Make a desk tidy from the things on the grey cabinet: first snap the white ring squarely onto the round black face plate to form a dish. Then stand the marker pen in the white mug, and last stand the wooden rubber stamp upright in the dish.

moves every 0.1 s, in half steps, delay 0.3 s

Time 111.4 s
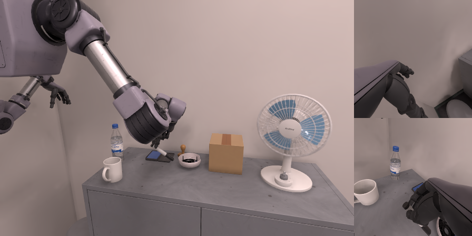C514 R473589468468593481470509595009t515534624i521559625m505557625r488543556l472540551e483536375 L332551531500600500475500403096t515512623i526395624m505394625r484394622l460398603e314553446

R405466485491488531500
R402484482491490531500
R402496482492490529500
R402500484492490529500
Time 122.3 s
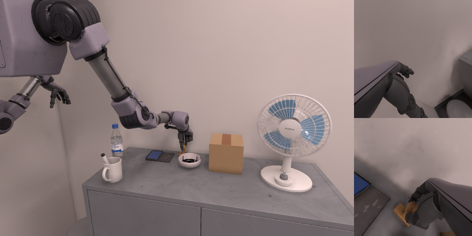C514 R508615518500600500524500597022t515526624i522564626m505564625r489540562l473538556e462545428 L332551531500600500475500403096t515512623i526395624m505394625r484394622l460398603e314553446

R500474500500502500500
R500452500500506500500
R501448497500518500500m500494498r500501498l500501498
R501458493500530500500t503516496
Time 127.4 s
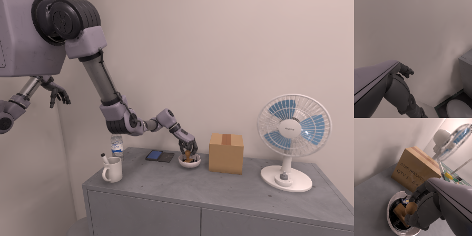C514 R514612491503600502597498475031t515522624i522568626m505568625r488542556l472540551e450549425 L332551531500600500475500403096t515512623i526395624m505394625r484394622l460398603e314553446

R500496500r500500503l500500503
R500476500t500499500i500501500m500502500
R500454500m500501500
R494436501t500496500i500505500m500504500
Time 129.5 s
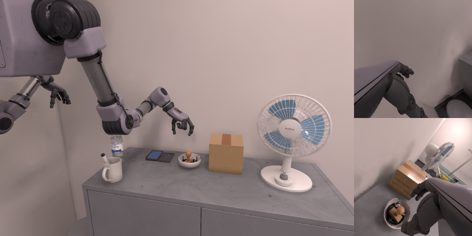C514 R507584493503600502597498475065t514507625i524587625m505587625r489540566l473537559e447550425 L332551531500600500475500403096t515512623i526395624m505394625r484394622l460398603e314553446

done
